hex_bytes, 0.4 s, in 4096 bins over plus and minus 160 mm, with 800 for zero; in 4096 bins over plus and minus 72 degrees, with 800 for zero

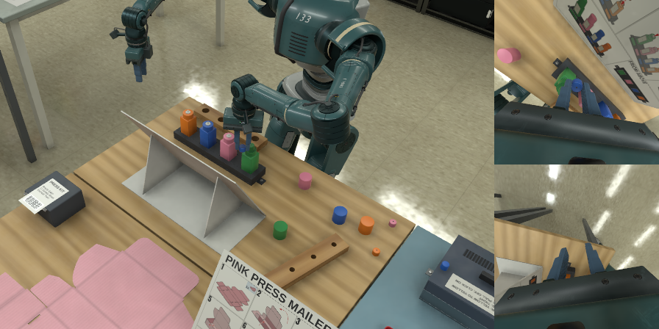R -315 1038 1477, 1 100 -1, 19 1 98, 33. L 30 1050 1153, 1 100 -1, -99 1 11, 20. Base. Camera 2050, 3 70 71, 100 -4 0

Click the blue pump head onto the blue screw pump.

800800800800800800B36432BB37927FB8087FFFFF800800800
